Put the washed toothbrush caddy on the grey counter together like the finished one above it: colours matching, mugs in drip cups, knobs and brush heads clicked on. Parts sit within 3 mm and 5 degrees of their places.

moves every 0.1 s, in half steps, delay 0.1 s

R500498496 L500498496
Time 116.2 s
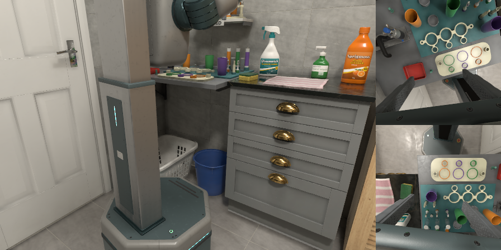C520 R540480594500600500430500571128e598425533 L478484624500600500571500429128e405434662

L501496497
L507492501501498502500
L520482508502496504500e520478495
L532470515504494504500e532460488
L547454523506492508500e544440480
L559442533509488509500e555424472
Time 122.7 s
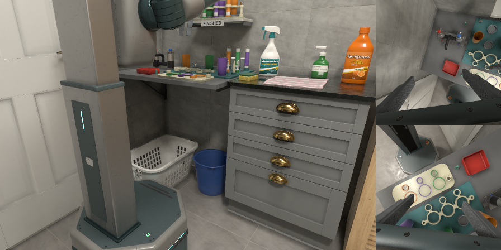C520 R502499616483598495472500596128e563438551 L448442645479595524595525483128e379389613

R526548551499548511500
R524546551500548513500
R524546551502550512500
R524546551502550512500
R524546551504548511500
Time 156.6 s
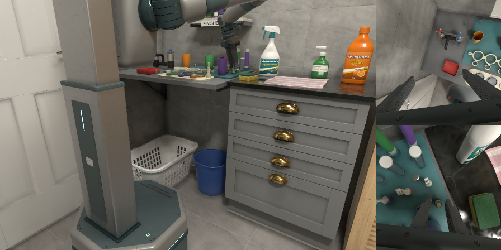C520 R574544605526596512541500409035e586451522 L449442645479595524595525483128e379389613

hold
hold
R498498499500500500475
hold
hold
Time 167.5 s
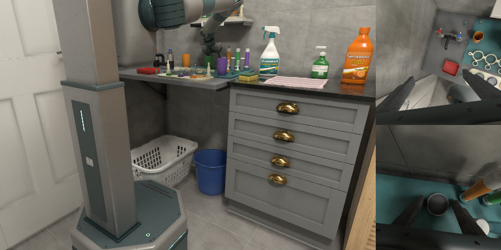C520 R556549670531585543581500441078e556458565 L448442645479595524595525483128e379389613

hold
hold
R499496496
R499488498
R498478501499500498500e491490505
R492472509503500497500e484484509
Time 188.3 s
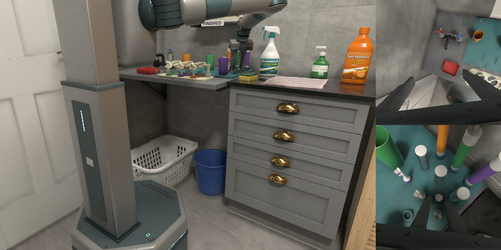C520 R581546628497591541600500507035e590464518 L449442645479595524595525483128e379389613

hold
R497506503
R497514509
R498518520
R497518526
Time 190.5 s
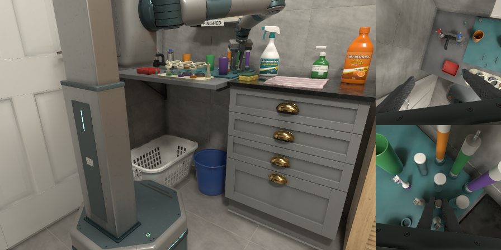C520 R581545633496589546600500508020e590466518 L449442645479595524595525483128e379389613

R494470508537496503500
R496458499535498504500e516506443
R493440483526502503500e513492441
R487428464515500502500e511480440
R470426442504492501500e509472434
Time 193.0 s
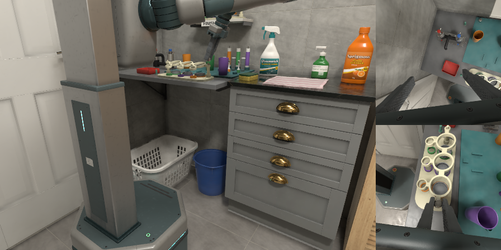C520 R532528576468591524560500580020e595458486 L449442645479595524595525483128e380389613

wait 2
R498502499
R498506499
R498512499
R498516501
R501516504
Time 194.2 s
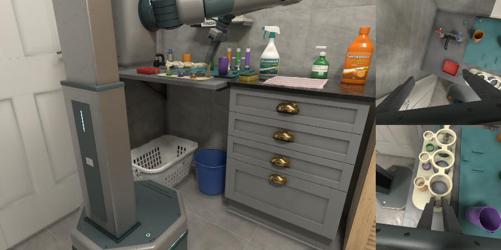C520 R532533578468591525560500580020e595460487 L449442645479595524595525484128e380389613

R499528496
hold
R499526498
hold
hold
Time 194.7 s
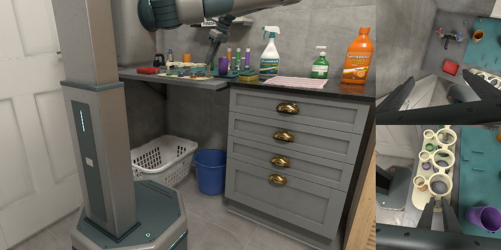C520 R532534578467591525560500580020e595461487 L448442644479595524595525484128e380389613

hold
R497504497
R497488497
R497486497
R497486497
hold
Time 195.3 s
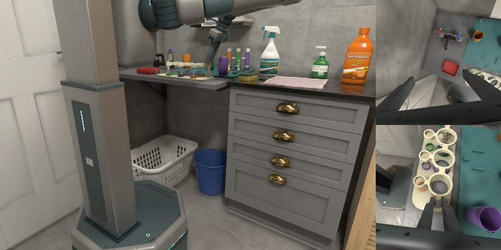C520 R532533578467591524560500580020e595460488 L449442645479595524595525483128e380389613

hold
hold
hold
hold
hold
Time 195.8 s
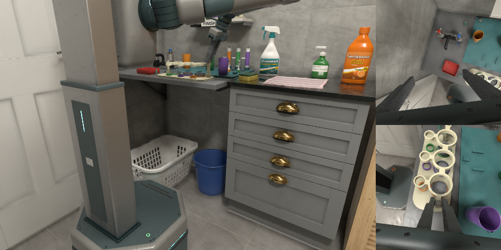C520 R532532578468591524560500580020e595459487 L449442645479595524595525483128e380389613

R498504499
R498508499498500501500
R498510499
hold
hold
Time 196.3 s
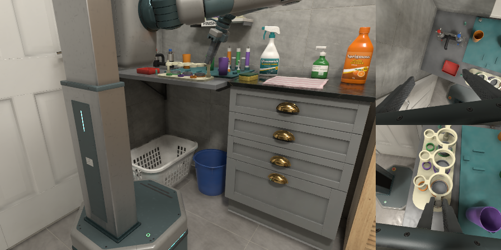C520 R532533578467591524560501580020e595460488 L449442645479595524595525483128e380389613

hold
hold
R499498498500500500540
R499498498500500500540
R499498498500500500540
R498498499500500500521
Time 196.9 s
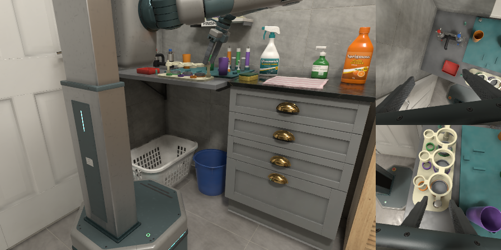C520 R532533577467591524560501580065e595460488 L449442645479595524595525483128e380389613

hold
hold
R498490501
R498472501
R504456505502500499500
R513444515504502499500
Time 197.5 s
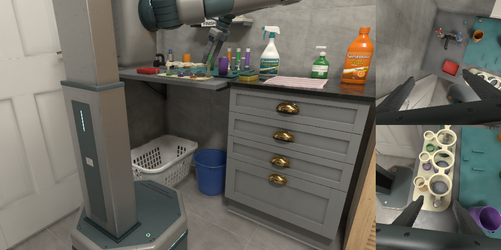C520 R532531578467591524560501580077e595460488 L449442645479595524595525484128e380389613

R531442532505506503500e496478499
R552444555506510506500
R571454574507514510500
R584466589510516512500
R586484589512516511500
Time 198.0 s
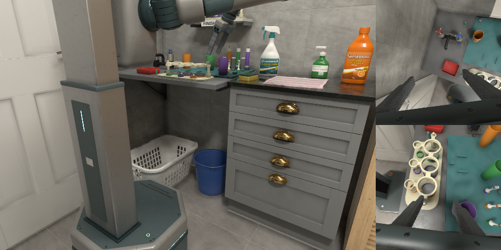C520 R541521587465589529564500577077e594457487 L449442645479595524595525484128e380389613

R580502582511514509500e502522529
R562520565509512508500
R540530542
R522532523505506503500
hold
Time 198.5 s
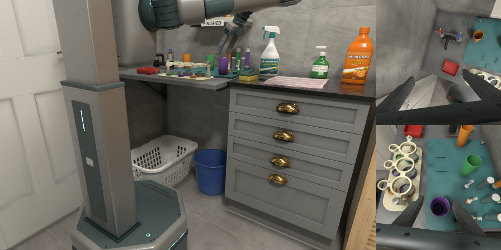C520 R555524601462585537570501571077e595462492 L449442645479595524595525483128e380389613

R502510501502502499500
hold
hold
hold
R496510501
R496522501
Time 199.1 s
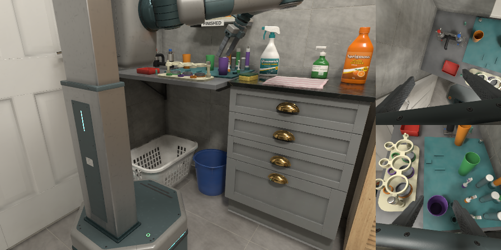C520 R555526601463585538571500570077e595463492 L449442645479595524595525484128e380389613

R496534499
R498534499
R497524497
R498512499
hold
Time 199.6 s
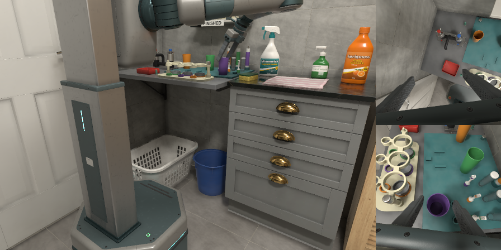C520 R555531601463585538571500570077e595465493 L449442645479595524595525484128e380389613

hold
hold
R498498499500500500477
hold
hold
hold
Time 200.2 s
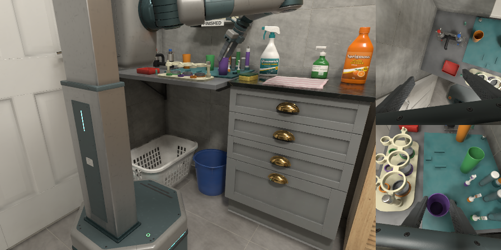C520 R555532601463585538571500570055e595466493 L449442645479595524595525484128e380389613

R498496499
R498484499
R496470499
R487458500
R473450500500498500500
R449440499500496500500e493462517
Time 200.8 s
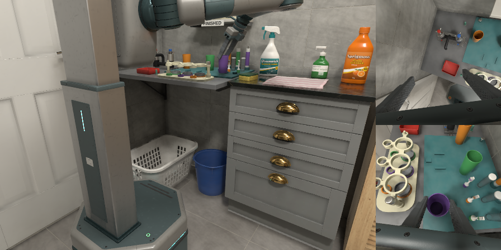C520 R554527601463585538571500570055e595464492 L449442645479595524595525484128e380389613

R425432500500494500500e491456524
R399428500500492500500
R378430498500490500500
R363438496500488500500
R356444494500488500500
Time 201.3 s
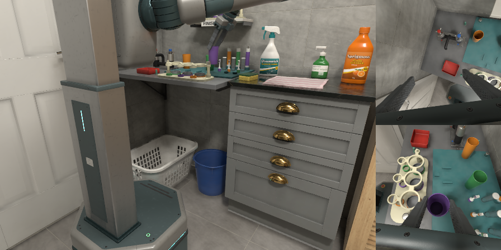C520 R535514601461585536567500574055e593454499 L449442645479595524595525484128e380389613

R353458491500488500500e476452566
R359472489500488500500e474452566
R375488488500488500500
R396504490
R429518493501494502500
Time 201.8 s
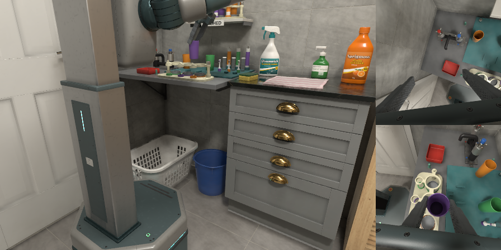C520 R510508600459585533562500579055e589446508 L449442645479595524595525483128e380388613

R456528495
R480522496
R491514497
hold
hold
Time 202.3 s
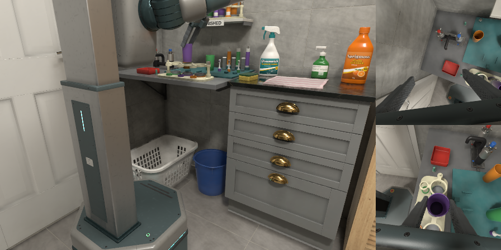C520 R503513599458585532560500580055e587446514 L449442645479595524595525483128e380388613

hold
R499524498
R499548496
R499568496
R499568496e504532513
R499554496
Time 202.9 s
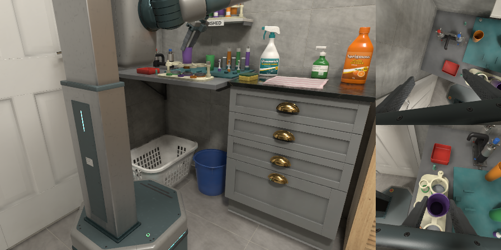C520 R503518599458585532560500580055e588450515 L449442645479595524595525483128e379388613

R499536496
hold
R498508499
hold
hold
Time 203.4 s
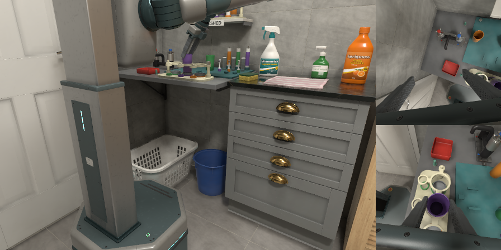C520 R503526599457585532560500580055e588453516 L449442645479595524595525483128e379388613

hold
R499502498498500501500
R499508498
R499514498
R499516498
R499516498
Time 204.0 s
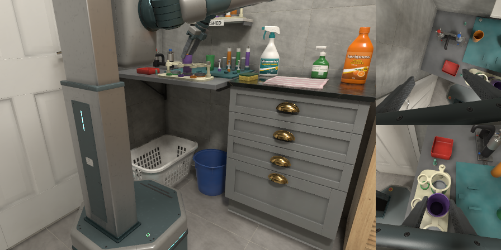C520 R503527599457585531560501580055e588454517 L449442645479595524595525483128e379388613

R499514498
R498510499
hold
hold
hold
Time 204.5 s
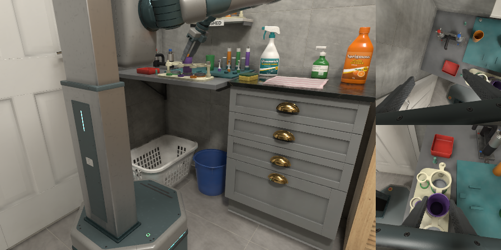C520 R503530599457585531560501580055e589455517 L449442645479595524595525483128e379388613

R499500498500500500522
hold
hold
hold
R498488499
R498472499501500498500
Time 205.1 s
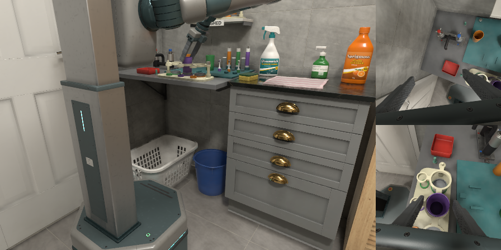C520 R503530599457585531560501580077e589456517 L449442645479595524595525483128e380388613

R501454504
R507444510502502499500
R520442530503508503500e496478493
R538446555504514505500
R554456580506522506500
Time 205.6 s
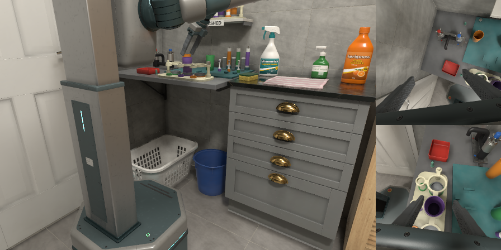C520 R506521603458584534563500578077e588451516 L449442645479595524595525484128e380389613

R568468600507526508500
R576478613509530508500e498514520
R580488618511532509500e496518526
R583494619511532507500e493518531
R585498620512532507500e492522536
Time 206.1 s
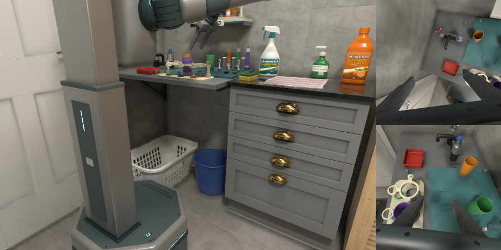C520 R519516622460580544575501566077e588453519 L449442645479595524595525483128e380389613

R585504620512532507500e490524541
R585510620512532507500
R580518611512530505500
R570526598512528505500
R554534573509522503500
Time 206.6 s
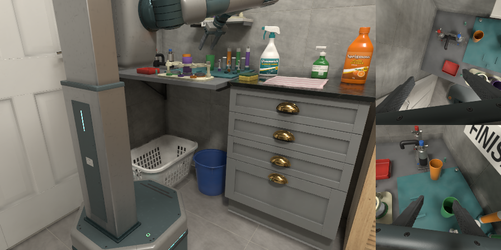C520 R535518646467575557587501549077e586457526 L449442645479595524595525483128e379389613

R536540548
R518534526504508501500
R507522510
hold
hold
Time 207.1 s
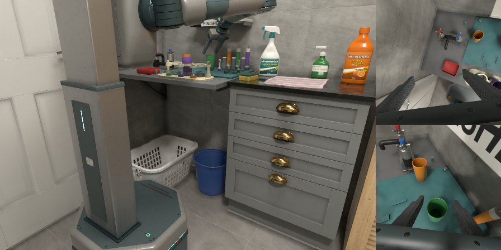C520 R541525654470572562591501542077e584463531 L449442645479595524595525483128e379389613

hold
hold
R499510498
R499522496501502498500
R499532496
R497534497
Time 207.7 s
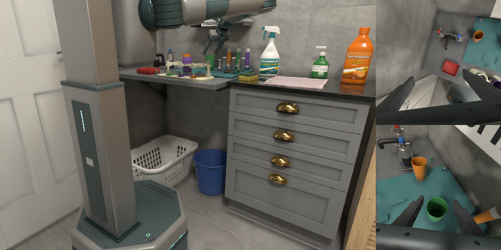C520 R541527654471572563591500542077e584464531 L449442645479595524595525483128e379389613

R497524497500500500500
hold
hold
hold
hold
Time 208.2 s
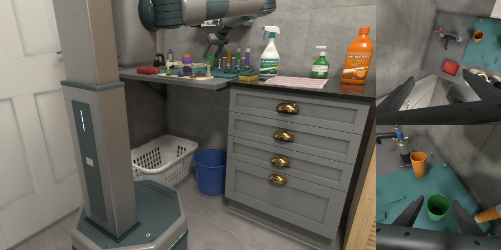C520 R541531654471572563591500542077e585466531 L449442645479595524595525483128e379389613

R499498498500500500477
hold
hold
hold
R498490499
R497474497
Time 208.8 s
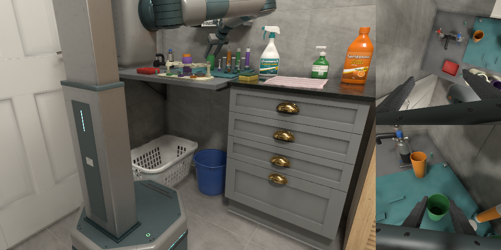C520 R541531654471572563591500542054e585466531 L449442645479595524595525483128e379389613

R486456490500496500500
R470446476500492500500
R446442460500486500500e503466482
R424440444500480500500
R405440431500476500500
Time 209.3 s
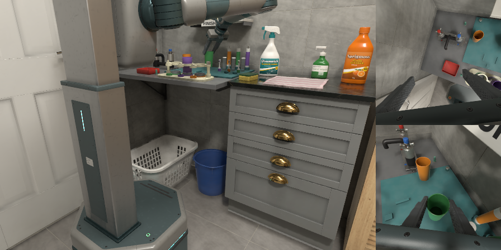C520 R536523650468572562589500546054e585460529 L449442645479595524595525483128e379389613

R394446422500474500500
R389452417500472500500
R386458414500470500500
R386462414500470500500e499478490
R385466412498470501500e496476495
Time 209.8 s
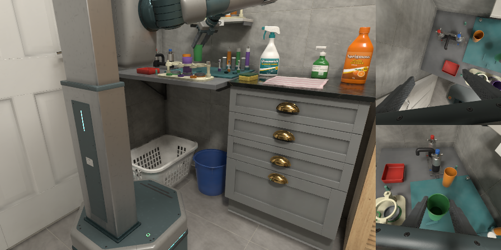C520 R518514637459572556581499559054e586455525 L449442645479595524595525484128e379389613

R385468412498470501500e496478499
R384474410498470501500e493482504
R393484416500470500500e492486509
R404496427500474500500
R426510443500480500500
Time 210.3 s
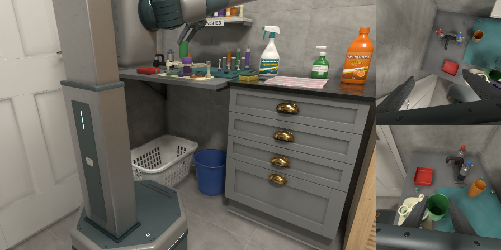C520 R496508620449572547567499574054e585450524 L449442645479595524595525484128e380389613

R450524461
R472526477499492502500
hold
hold
hold
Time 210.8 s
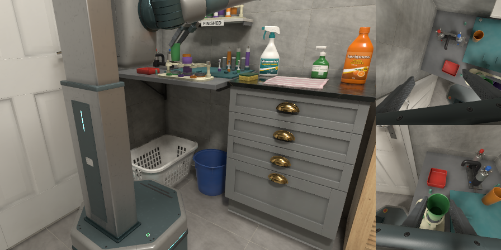C520 R486512612445572541560500580054e584451527 L449442645479595524595525483128e380389613

R499500498
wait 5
R499500498
hold
hold
R499522498502500499500
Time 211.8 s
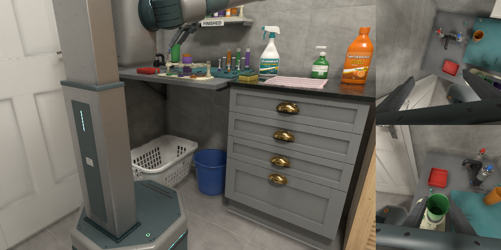C520 R486513612444572541560500580054e584452527 L449442645479595524595525483128e380389613

R499546496
R499566496
R499568496
R499556498e500528513
R499538498e500520508
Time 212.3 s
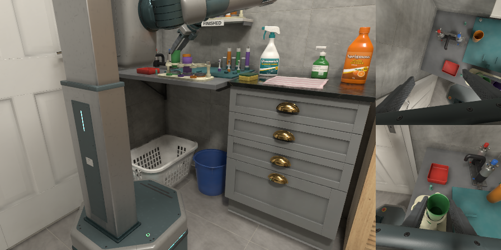C520 R486524612444572541560500580054e585458528 L449442645479595524595525483128e380389613

R498518499
hold
hold
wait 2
R499500498
R499504496
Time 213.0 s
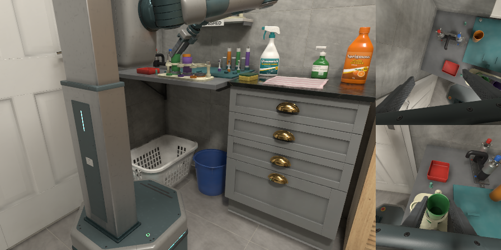C520 R486526612444572542560500580054e585459529 L449442645479595524595525483128e379389613

R499508496
R499512496
R498514499
R498516499
R498514499
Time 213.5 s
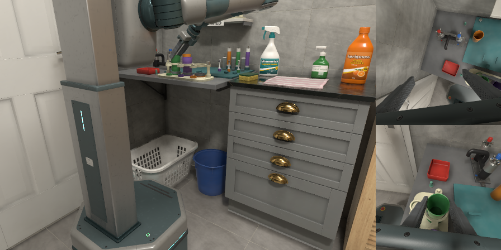C520 R486528612444572541560500580054e585460529 L449442645479595524595525483128e379389613

R499510498
hold
hold
R499502498499500498523
hold
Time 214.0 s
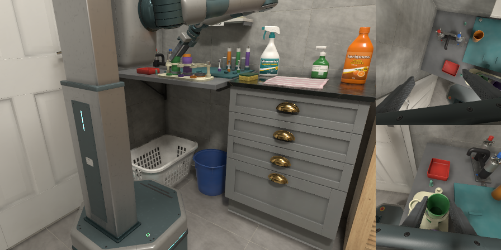C520 R486530612444572542560500580055e585461529 L449442645479595524595525483128e379388613

hold
hold
R497494497
R497478497
R498458499
R501444510501504502500
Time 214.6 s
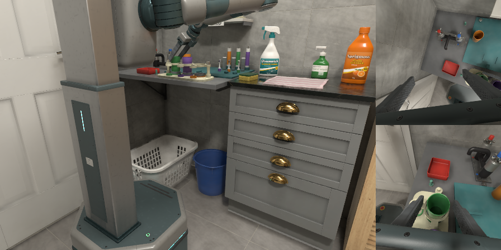C520 R486529612445573541560499580078e585461530 L449442645479595524595525483128e379389613

R506440527501506502500e492468502
R512448561501514502500
R521458594502520501500
R526472624502526501500
R531484641502530501500e462494566
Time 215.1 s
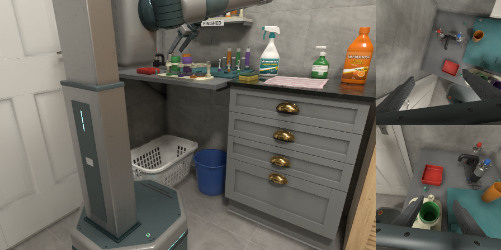C520 R488519620447572545564500577078e583455531 L449442645479595524595525484128e380388613

R533494647502532501500e457498572
R536500650502534501500e452502575
R538504650504534501500e450510576
R538508650504534501500e445514580
R538514650504534501500e439518581
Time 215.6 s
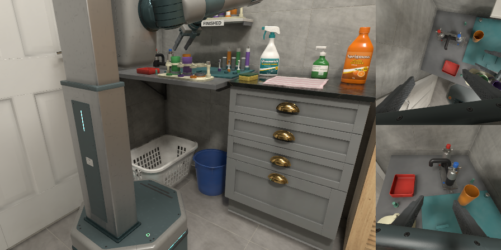C520 R494518649456571555579500562078e574454545 L449442645479595524595525484128e379389613

R538518645502532499500e433520583
R536516631499528498500
R533514609497522497500
R526518578
R519524547499508496500
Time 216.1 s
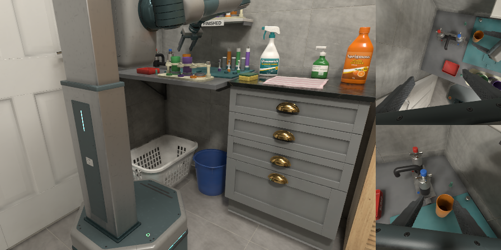C520 R501521676468571562589501545078e562458560 L448442645479595524595525483128e379389613

R511522522
hold
hold
hold
hold
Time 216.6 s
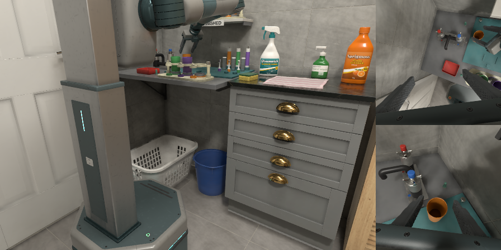C520 R503525683471572563591500542078e558461564 L448442645479595524595525483128e379389613

hold
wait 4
R501510496501502502500
R499522496
R498532494
R499532496
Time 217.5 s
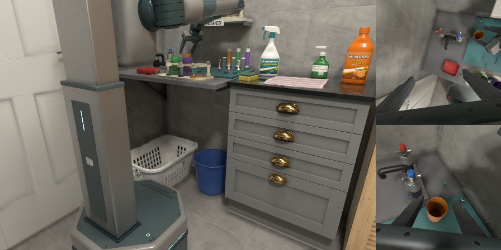C520 R503526683471572563591500542078e559462564 L448442645479595524595525483128e379389613

R499524496
hold
hold
hold
hold
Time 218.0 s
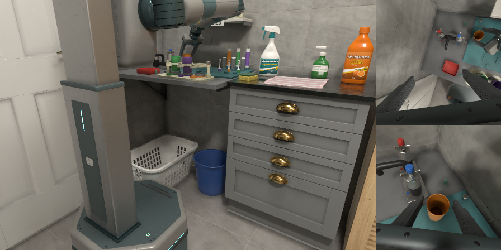C520 R503531683471572563591500541078e559464565 L448442645479595524595525483128e379389613

R499498496500500500476
hold
hold
hold
R501490496
R501478496
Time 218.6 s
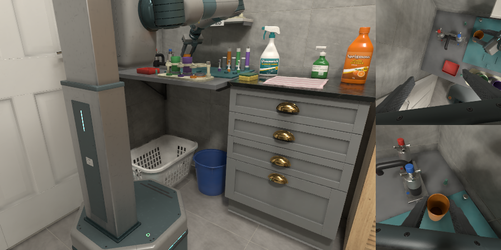C520 R503531683471572563591500541055e559464565 L448442645479595524595525483128e379389613

R503466489500498500500
R504460478
R508456458500494500500
R515456433500490500500
R519454406500486500500
